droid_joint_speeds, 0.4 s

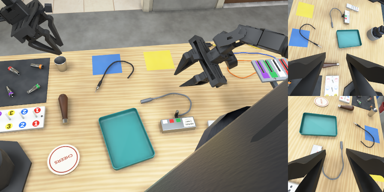R joints 48 11 95 36 53 93, 317 -46 1019, -8 61 -79, 89 39 21, 38. L joints 16 -15 104 31 87 120, 314 287 1113, -7 -51 -86, -96 -19 20, 39. Camera -139 69 1561, 58 -2 -81, 4 -100 5

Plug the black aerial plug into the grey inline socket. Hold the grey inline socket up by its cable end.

[-0.02, 0.17, -0.14, -0.08, 0.04, 0.01, 0.42, 0.00, 0.22, 0.00, 0.01, -0.11, -0.80, 0.42]
